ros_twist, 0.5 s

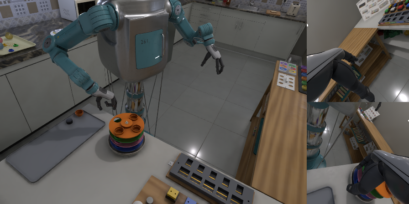R 157 -316 978, 0 0 -100, 59 81 0, 35, tips 15 13 124, 15 81 125, 6 44 74. L 360 282 1113, 0 0 -100, -100 0 0, 96, tips 15 12 123, 21 -106 124, 4 -106 125. Base. Camera 842 -706 1632, -54 58 -61, 69 72 8

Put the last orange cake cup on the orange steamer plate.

right_twist: {linear: {x: -0.204, y: -0.091, z: -0.086}, angular: {x: -0.01, y: 0.00, z: 0.09}}
right_gripper: {position: 0.035}
right_thumb: {thumb_x: 0.000, thumb_y: 0.000, thumb_z: 0.000}
right_index: {index_x: 0.000, index_y: 0.000, index_z: 0.000}
right_middle: {middle_x: 0.000, middle_y: 0.000, middle_z: 0.000}
left_twist: {linear: {x: 0.000, y: 0.000, z: 0.000}, angular: {x: 0.00, y: 0.00, z: 0.00}}
left_gripper: {position: 0.096}
left_thumb: {thumb_x: 0.000, thumb_y: 0.000, thumb_z: 0.000}
left_index: {index_x: 0.000, index_y: 0.000, index_z: 0.000}
left_middle: {middle_x: 0.000, middle_y: 0.000, middle_z: 0.000}
cmd_vel: {linear: {x: 0.000, y: 0.000}, angular: {z: 0.000}}
